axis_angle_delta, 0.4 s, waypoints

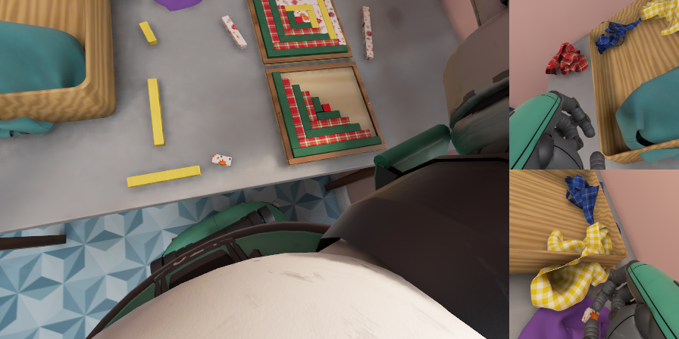R 678 -117 107, -1 -1 -100, 81 58 -2, 4, tips 18 33 107, 18 59 108, 7 44 63, -10 41 57, -22 41 52. L 467 314 192, 0 0 -100, -100 -1 0, 9, tips 18 -30 107, 18 -65 108, 7 -43 74, -10 -41 66, -21 -39 59. Base. Head -27 61. Camera 167 -30 356, 18 -23 -96, -44 -89 13

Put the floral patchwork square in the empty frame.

right position: -9.9 -4.9 0.2; rotation: 0.00 0.02 1.00 33.1; gripper: 0.0; thumb: 0.1 0.7 -0.3; index: 0.1 -0.7 -0.3; middle: 0.0 0.0 0.0; ring: 0.0 0.2 -0.1; little: 0.0 0.1 -0.1
left position: 0.0 0.0 0.0; gripper: 0.9; thumb: 0.0 0.1 0.1; middle: 0.0 0.0 0.0; ring: 0.0 0.0 0.0; little: 0.0 0.0 0.0
